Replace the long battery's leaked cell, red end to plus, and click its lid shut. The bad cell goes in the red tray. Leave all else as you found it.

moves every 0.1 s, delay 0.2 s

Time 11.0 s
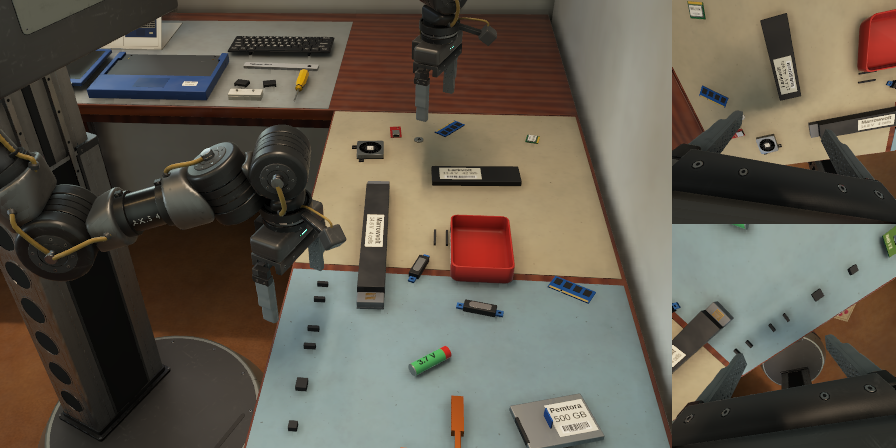C537 R477669432500600500449500414110e403637431 L540655539500600500449500414110e515561588

hold
R501499500
R507496498497499497500
R516489496494497492500
R527481494490494487500
R536472495487491483500
R543464499485488478500e514490475
R547457506484485474500e515488471
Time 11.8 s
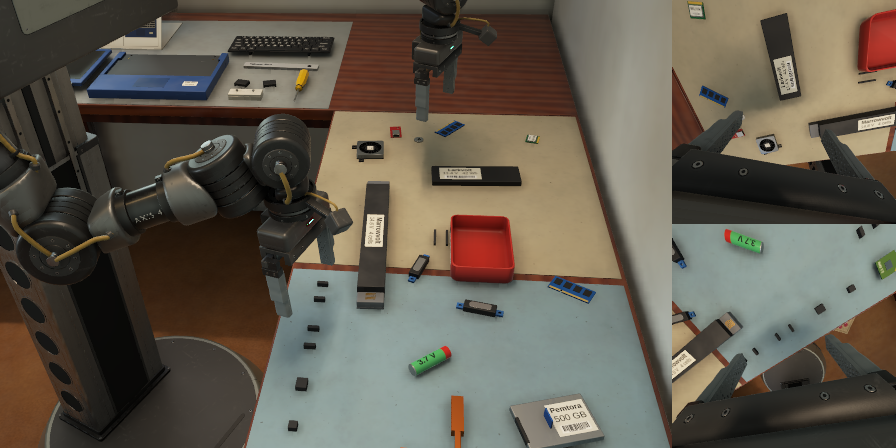C537 R484665431510599492453498412110e405636427 L540655539500600500449500414110e515561588

R545454517485480473500e516485466
R539454529486475472500e518480460
R528460541488471474500e517476457
R512473549491467479500e516472455
R493490551492464486500e514469454
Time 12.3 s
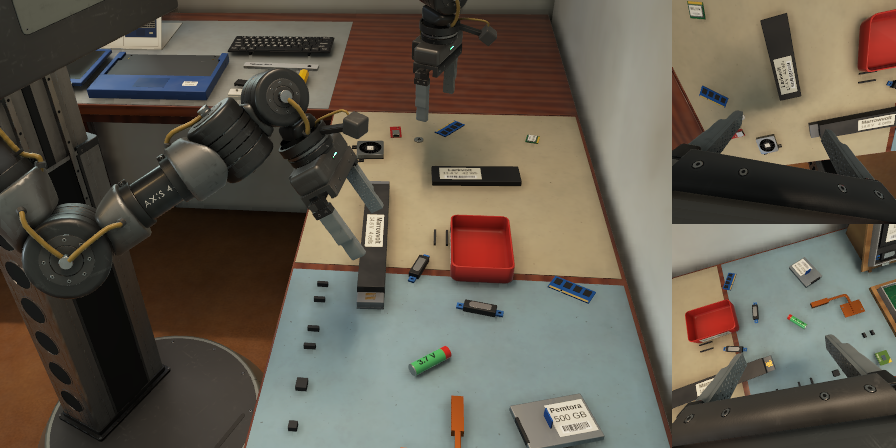C537 R506643437558579479479489403110e414629410 L540655539500600500449500414110e515561588

R473510545493463494500e510466454
R454529533494464503500e507463455
R438544514494467512500e504461457
R426553491492472520500e502459459
R418555470490478526500e501459462
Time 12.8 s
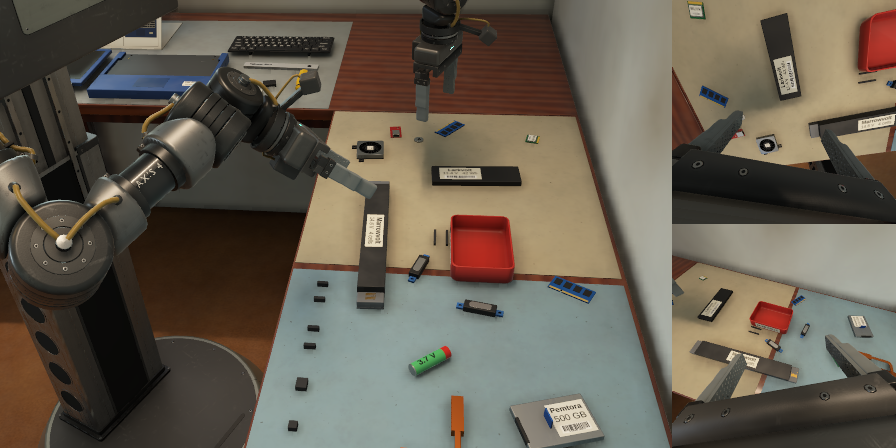C537 R499641460576564513536476410110e422611386 L540655539500600500449500414110e515561588

R415549453489484529500e499459466
R414540441488490530500e497460469
R419529436488495528500e495463474
R427519437488499526500e496467479
R439510445489501522500e497473485
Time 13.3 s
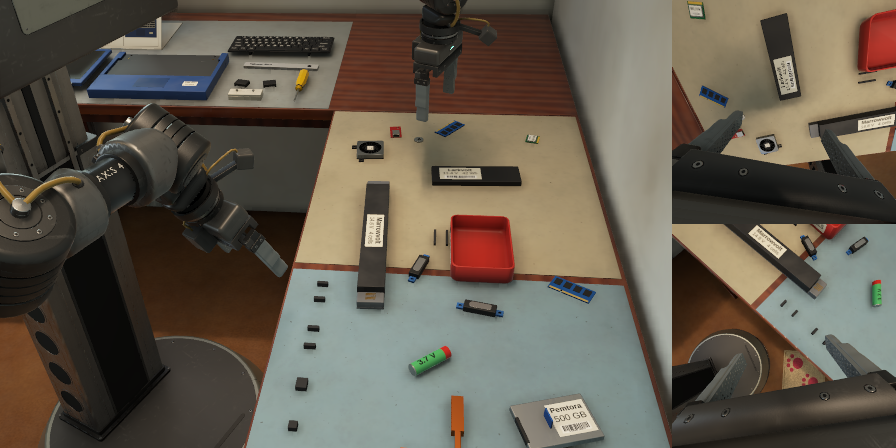C537 R458666443536591520573486433110e421591367 L540655539500600500449500414110e515561588

R452503455490501518500e498479489
R466500468493501513500e498486494
R481499482496501507500e499492498
R492500493498501503500
hold
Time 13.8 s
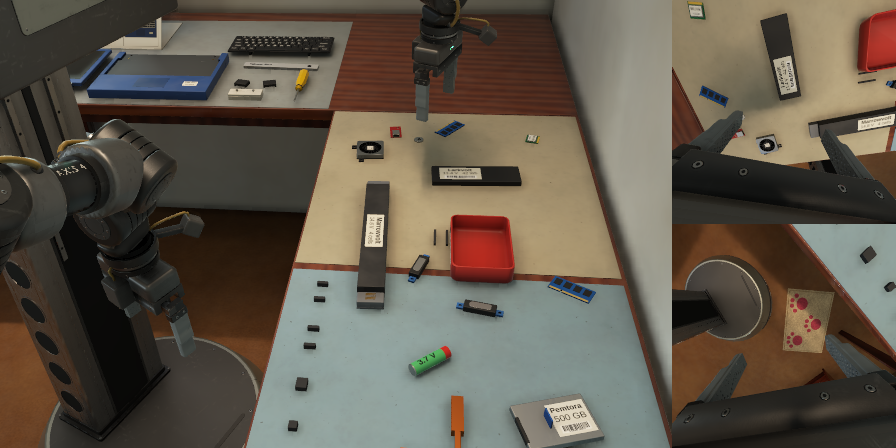C537 R430671416503600502575499434110e418579359 L540655539500600500449500414110e515561589

hold
hold
R500500501500500500495 L494501493499503500500
R500501500500500500488 L487502485497507500495
R500501500 L477505475496512499500
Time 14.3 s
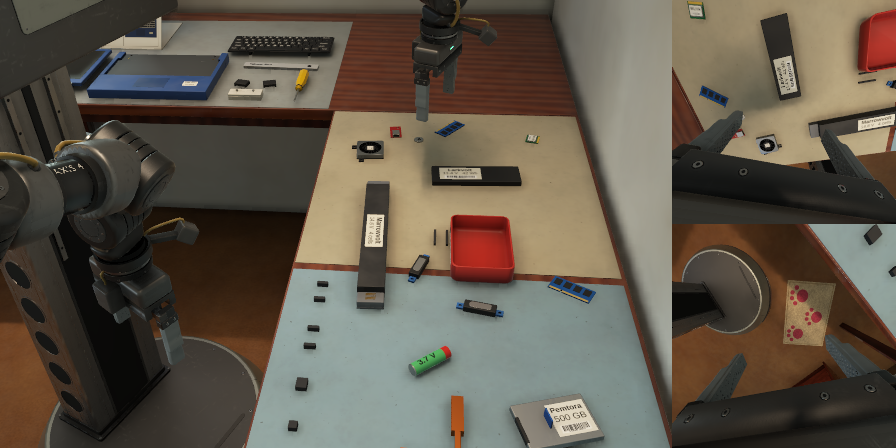C537 R428671414500600500575500433110e418578359 L540655539500600500449500414110e515561588

R500501500500500500485 L470507468494516499494
R500501500 L464509461493519499500
R500501500500500500490 L463508459492520499496
R500501500 L461509457492520499500e506510482
R500501500500499500489 L461509457492520499495
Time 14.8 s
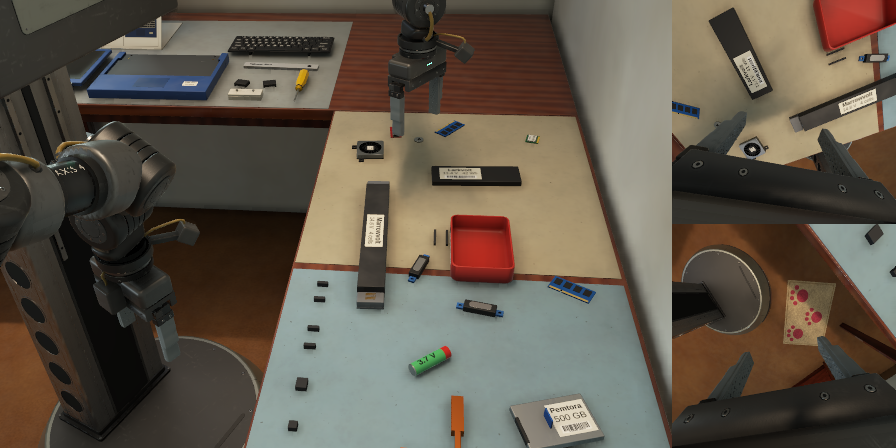C537 R428672414500600500575500434090e419578359 L528658525500600492431494428100e516565586

R500502500 L460509457492521500500
R500502500500500500487 L460509457492521500496
R500502500 L460508457491521499500
R500502500500500500487 L460508458491520499496
R500502500 L460508459492520499500e502518468
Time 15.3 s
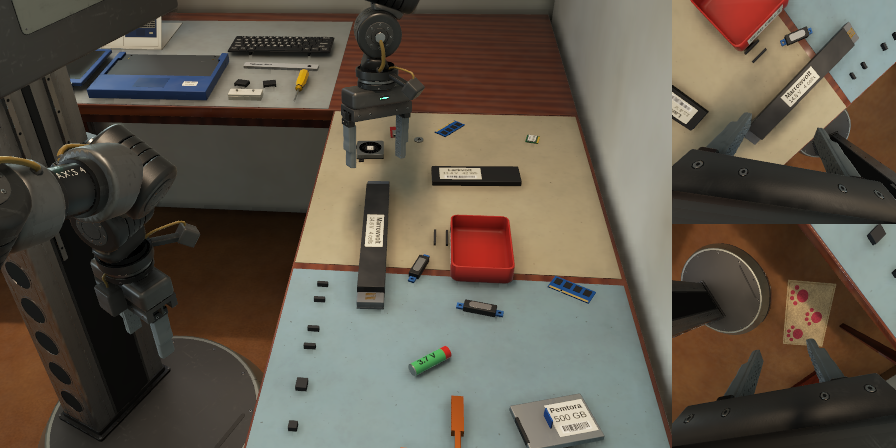C537 R428673414500600500575500434056e418579359 L508662502496598478409488460087e519572574

R500502500500500500489 L461509458492520499495e501518464
R500502500 L461509458492521499500
R500502500500500500490 L460509459492521499496
L459508458492521499500
R499501500500500500492 L459508458492520499495
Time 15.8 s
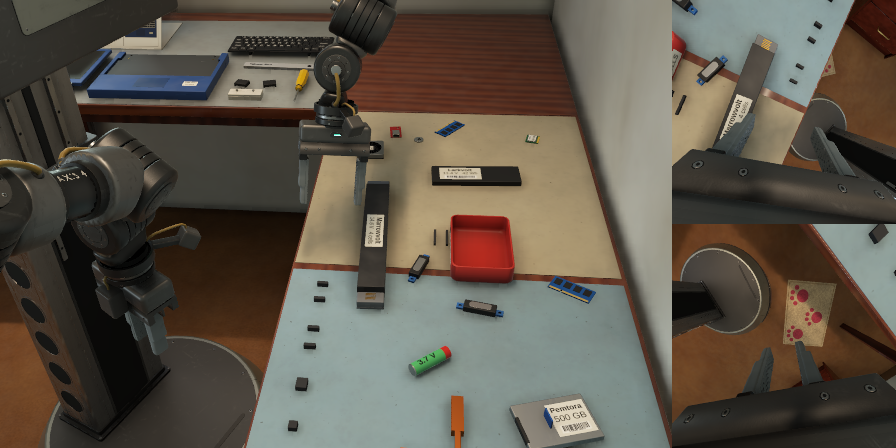C537 R428674414500600500575500434032e418580359 L488667480489594467401487497078e520582557

R499501500 L460508458492520499500e490518460
R500502500500500500495 L460508459492520499496e488516459
L460508459492520499500e486515459
L460508460492520500496e484515460
L463507463492519500500e483512462
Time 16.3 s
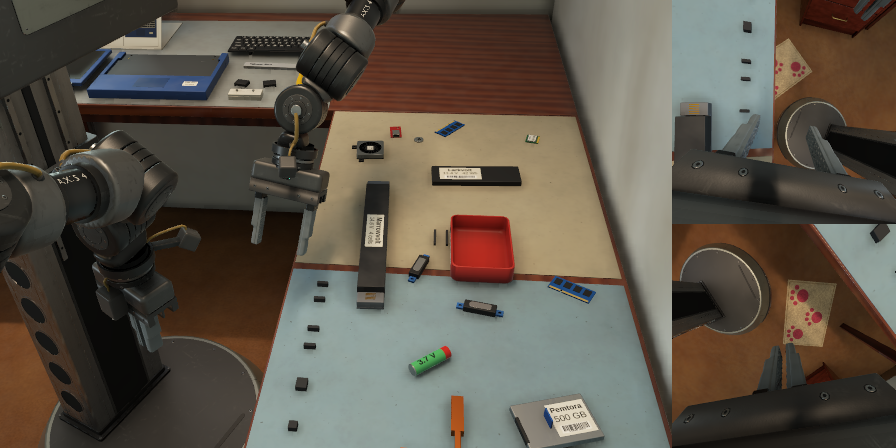C537 R428675414500600500575500434007e418580359 L468672457477589461407492536065e516593535

R499501500500500500493 L468506468493517499500
L475505476495513499500
L483504484497508499500
L492501492
L498500498499501500500
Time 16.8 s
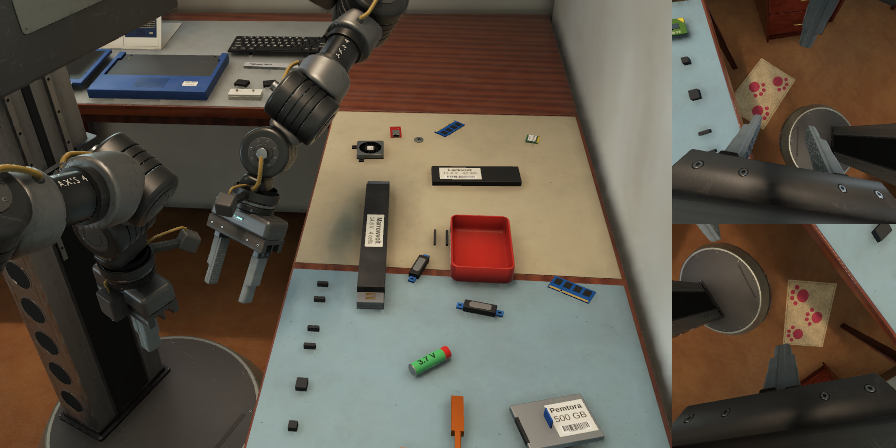C537 R428675414500600500575500434000e418581359 L450675439465584459423499564061e509599516

hold
hold
hold
R500500500
hold
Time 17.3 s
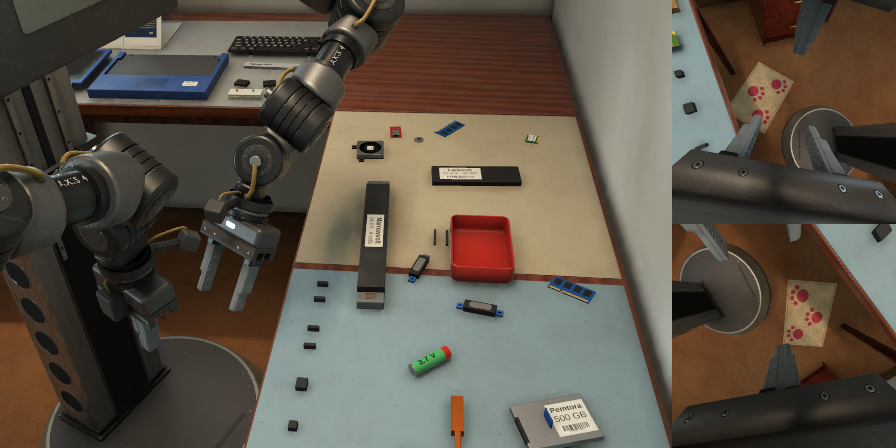C537 R428675414500600500575500434000e418581359 L448676437464584459425500566061e507599514

hold
B501500503
B505500512
B511500526
R502500500 B517501540
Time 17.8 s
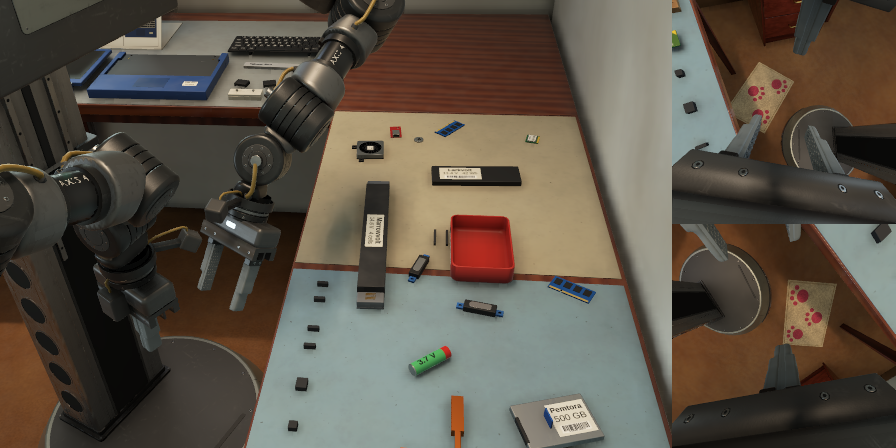C537 R429675414500600500575500434000e418581359 L449676437465584459425500566061e507599515

L503501501 B521501551
R503500501 B525501560
B528502567
R500500501 B531502573
L500499501 B532502576
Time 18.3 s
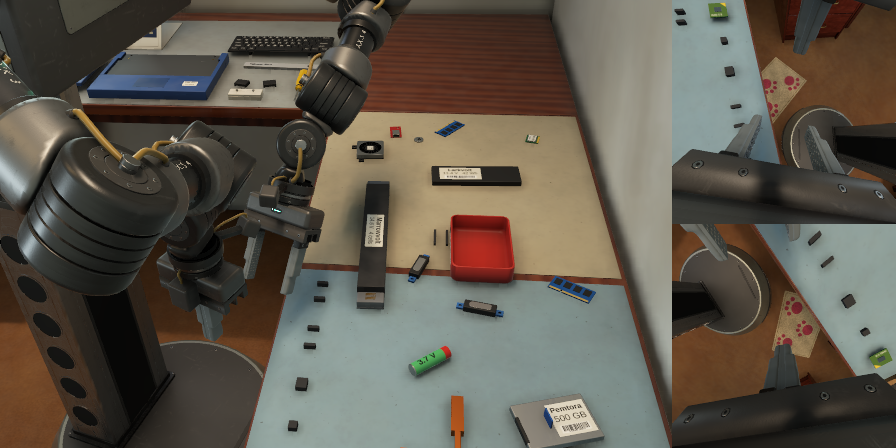C537 R452675419500600500586500449000e447581362 L468676445472584453414500552061e512599529

B532502575
B531502574
B529502570
B526502563
B523501553
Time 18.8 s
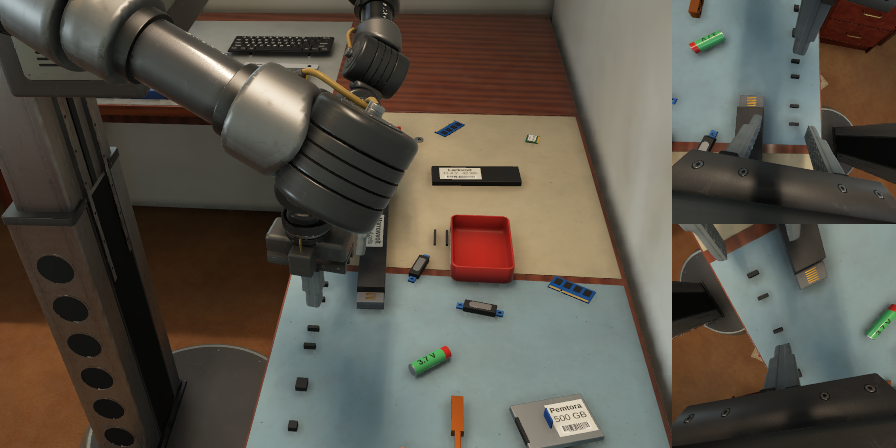C537 R487675434500600500597500474000e497581378 L495676464486584447403500526061e513599557

B518501540
L499500498 B513501530
B506501516
R498499498
L498499499
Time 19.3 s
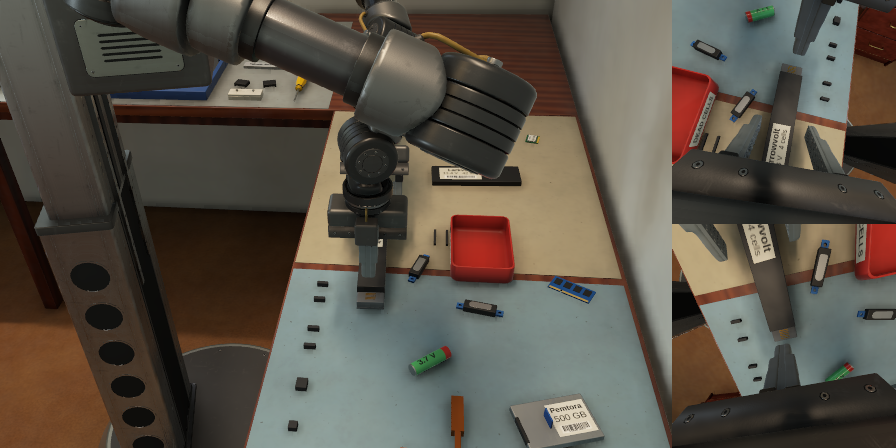C537 R505675448499600500600501490000e527581396 L508676478495584446401500510061e510599575

hold
hold
hold
hold
hold
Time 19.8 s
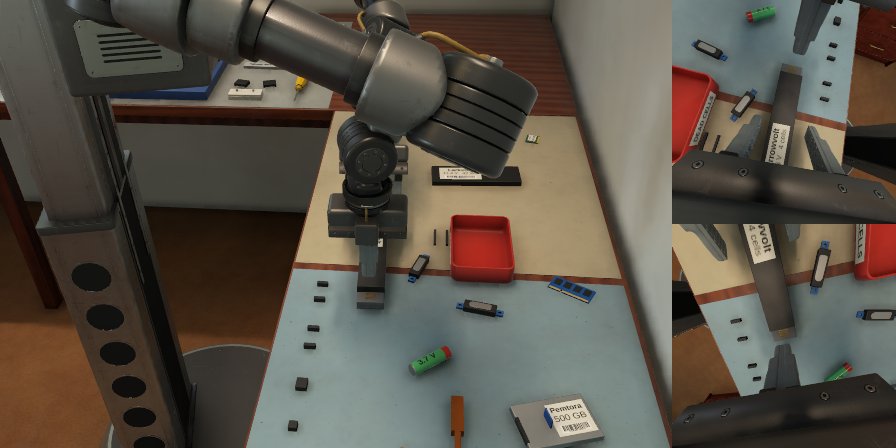C537 R505675447500600500600500490000e528581397 L508676477495584446401500510061e510599575

R499500500
hold
hold
R500506501 L499502493 B500500500
R500513501 L498504484
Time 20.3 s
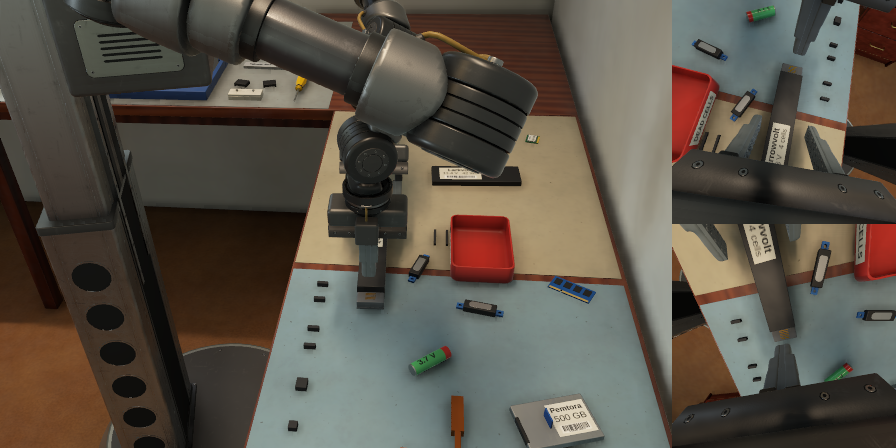C537 R504675447500600500600500490000e528581397 L508676478495584446400500510061e510599575

R500520500 L496507472
R500523500 L495509464
R501522500 L495511466
R500519500 L496513472500499500497
R500514500 L498517485
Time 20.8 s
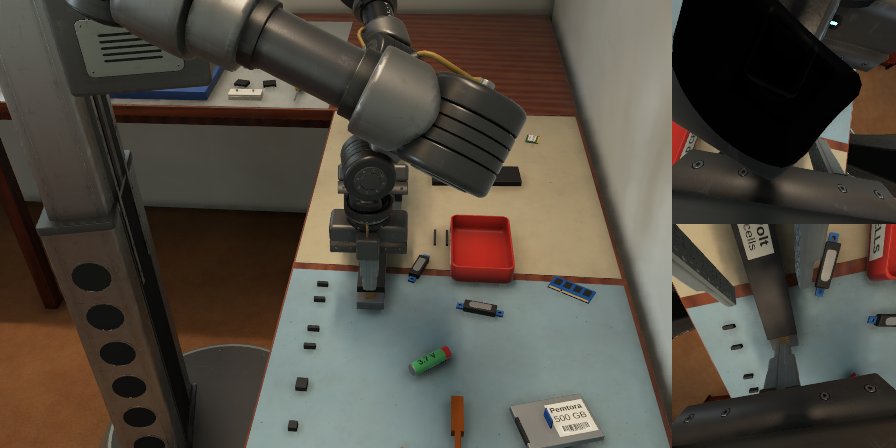C537 R505684448500600500600500490000e526586397 L506679465495584446401500510061e510602565

R500511501500500499500 L499520495
R500509501 L500519500e495506495
R500511501 L500515500e497504496
R500512501 L501509500e498503498
hold
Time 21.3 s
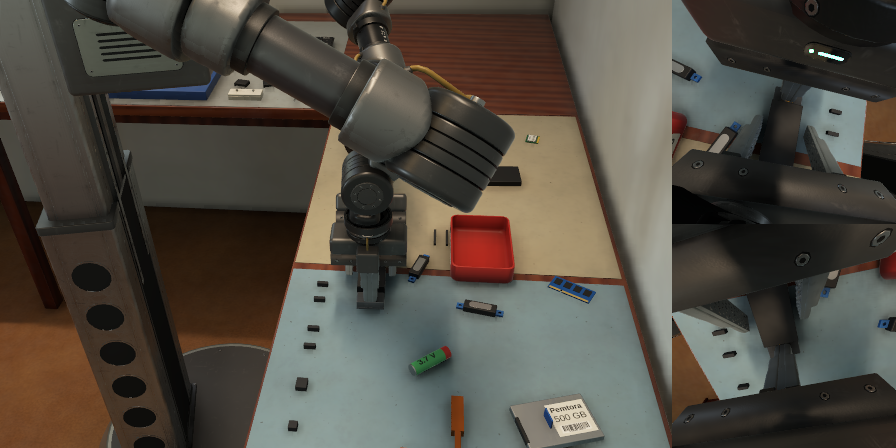C537 R505688448501600500600499490000e524590396 L505688460495584446400500509058e507607556

hold
L502500500500500500460
L502500500500500500460
L502500500500500500460
L500500500500501501460
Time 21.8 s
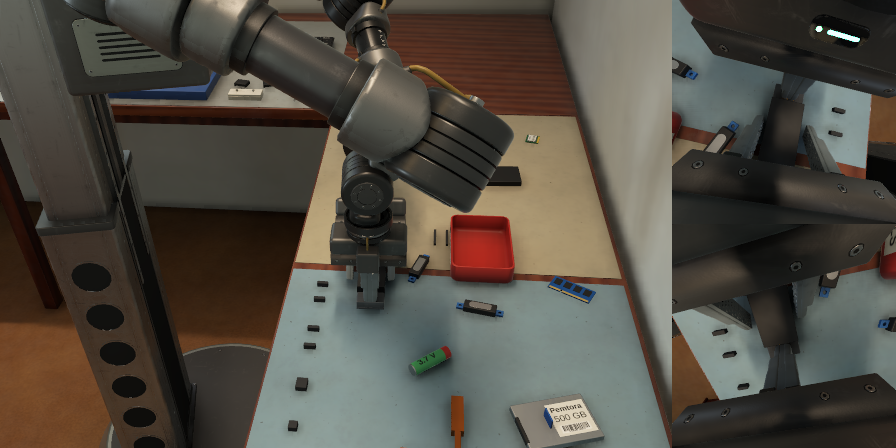C537 R505688448501600500600499490000e524590396 L505689460495584446400501509048e506608556

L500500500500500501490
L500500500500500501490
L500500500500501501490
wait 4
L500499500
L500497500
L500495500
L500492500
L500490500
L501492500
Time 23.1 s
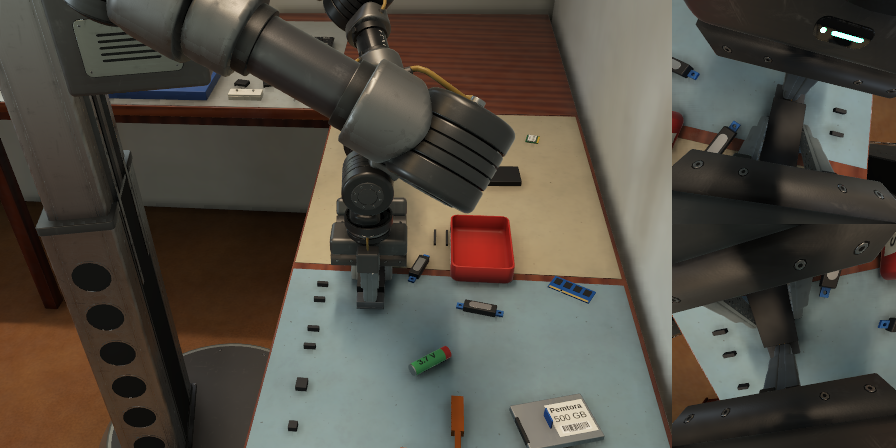C537 R505688448500600500600500491000e524590396 L506689460496584446400501509043e506608556

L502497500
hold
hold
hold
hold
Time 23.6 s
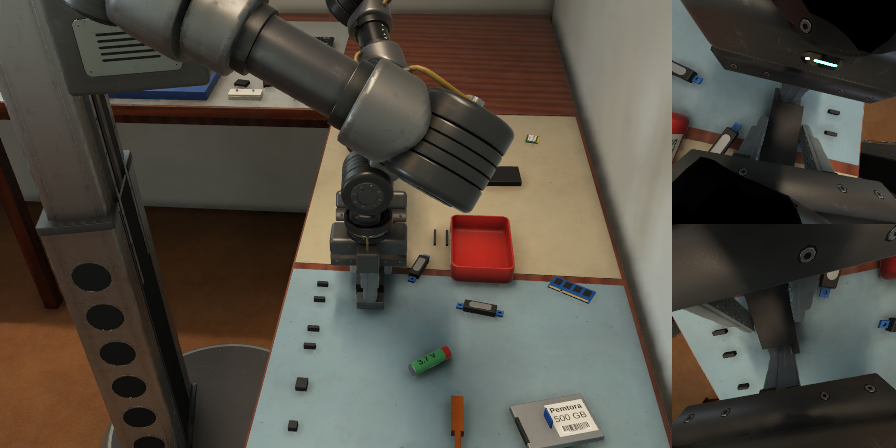C537 R505688448500600500600500491000e524590396 L505686460495584446400500510043e507607556

L502501500
hold
L502501500
hold
hold
L502502500
L502504500500500500513
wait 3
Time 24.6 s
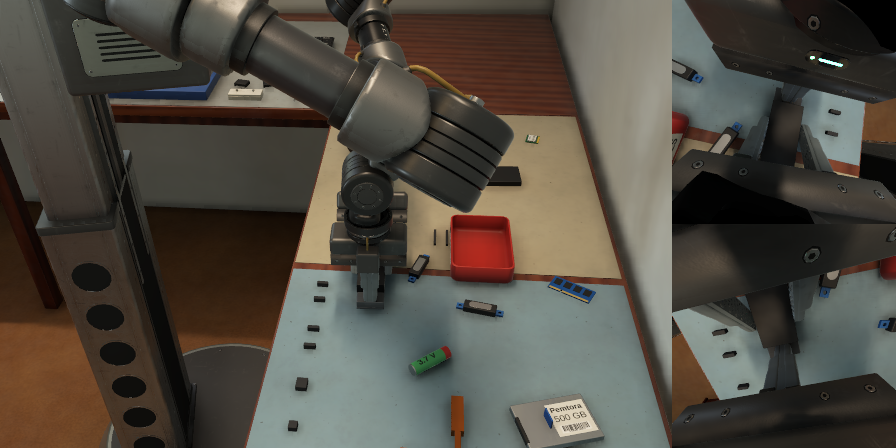C537 R505688448501600500600499491000e524590396 L506687460495584446400500509043e507607556

L501501499
L501503499
L501506499
L501507500
L502506500
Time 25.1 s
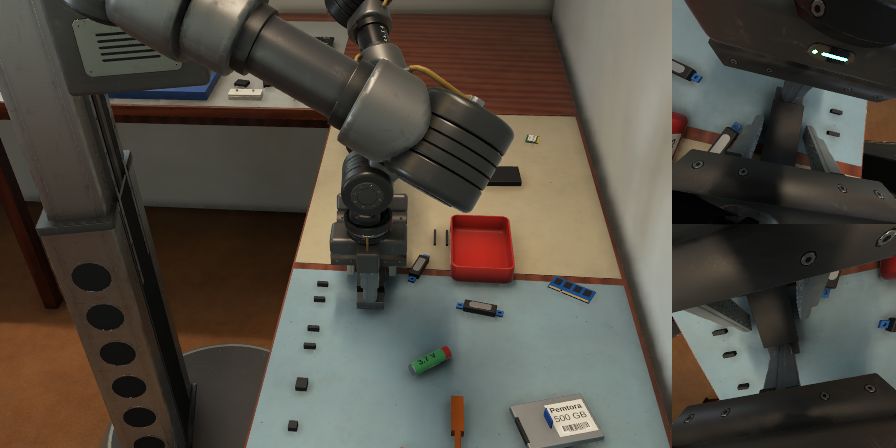C537 R505688448500600500600499491000e524590396 L506687460495584446400500510056e507607556

L502504500
hold
hold
L501501500500500500482
hold
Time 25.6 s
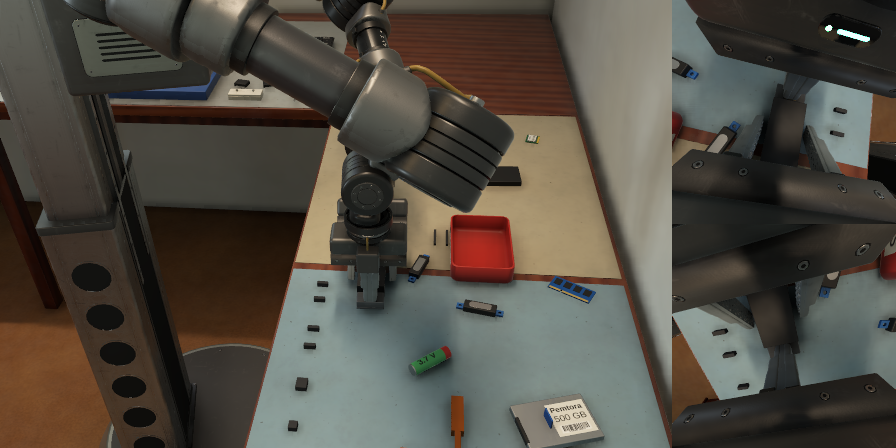C537 R505688448500600500600499491000e524590396 L506690460495584446400500509056e506608555

hold
hold
hold
hold
R500509501 L502492499500500500493
R500506501 L502483501500500500504
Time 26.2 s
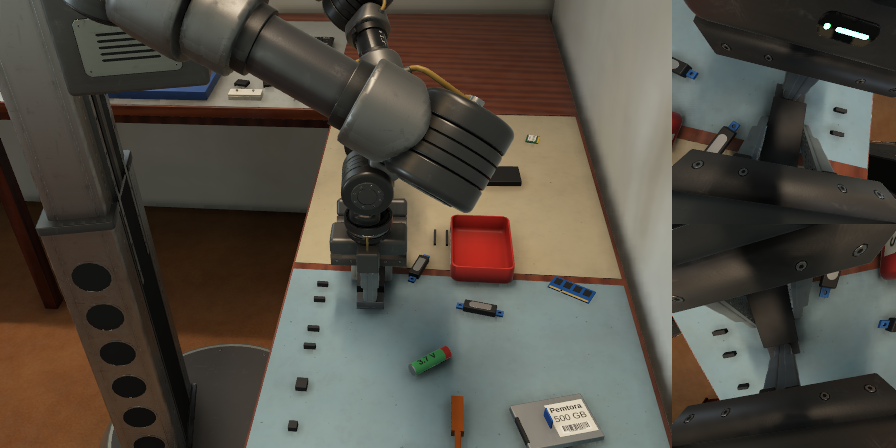C537 R505688448500600500600499491000e524590396 L506690460495584446400500509043e506608555

R500501501 L506475508
R500495501 L511473518
R500488501 L518482531
R499482501 L523495543e506485537
R500479503 L527502549e503486540
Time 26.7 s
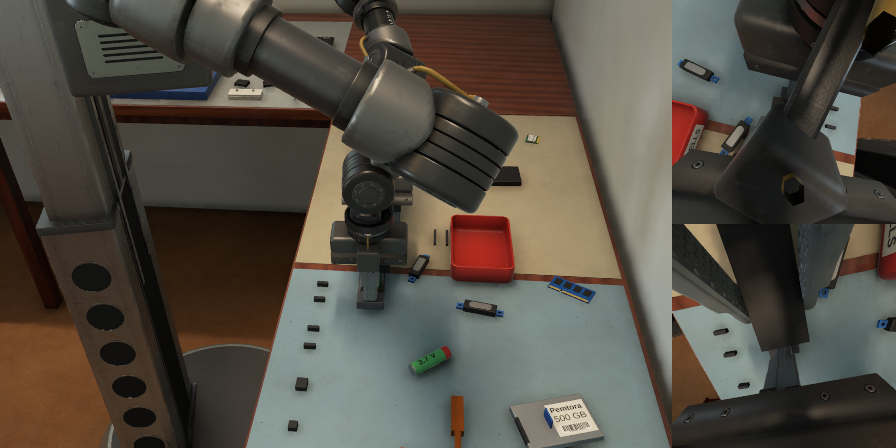C537 R505687448500600500600500491000e524590396 L509679464495584446400501509043e509604561

R501478507500500500521 L528503550
R502484514e511488517 L528504549
R502492519500500500533 L526505546
R502498520 L521512536
R502501519500500500521 L514519525
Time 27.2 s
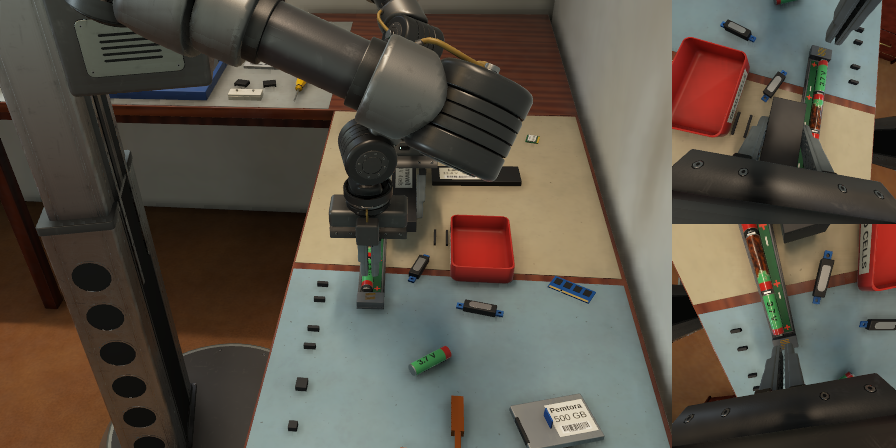C537 R505678452501600500600499491012e528584400 L522680490495584446400500510043e510597580

R502502515 L506522512
R501502511500500500504 L502521504
R500502508 L499516499
R501501505 L499510499500500500515
R501501503 L500504500
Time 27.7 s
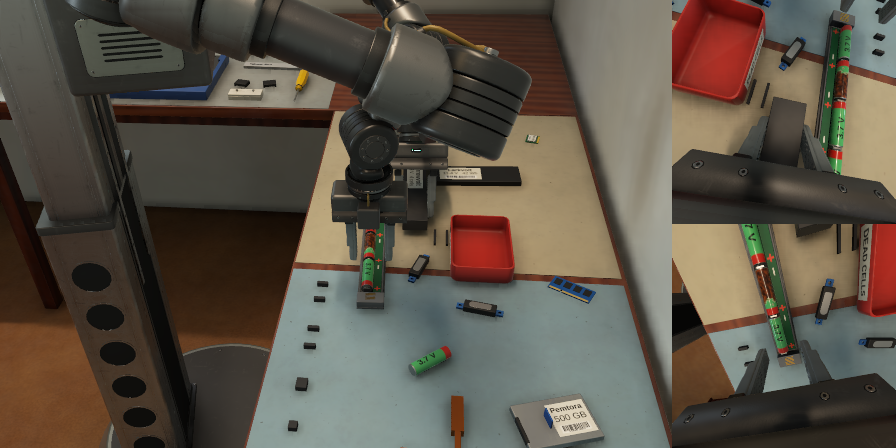C537 R506678460501600500600499490044e530584409 L527690499495584446400500510043e507599585

L500502500
hold
hold
hold
hold
hold
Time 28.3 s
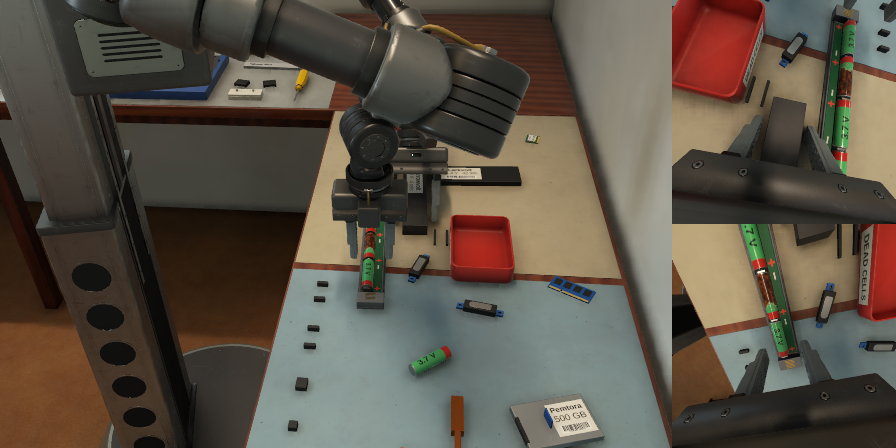C537 R506678461501600500600499490044e530585411 L527691499495584446400500510058e506600584

R500500502 L499494499
R500500505 L499485499
R500500509 L498472499e507483510
R500500511 L493466500500500500483
R500500513 L476473498
R500500516 L461487494500500500460
R500500518 L457499494500500500460
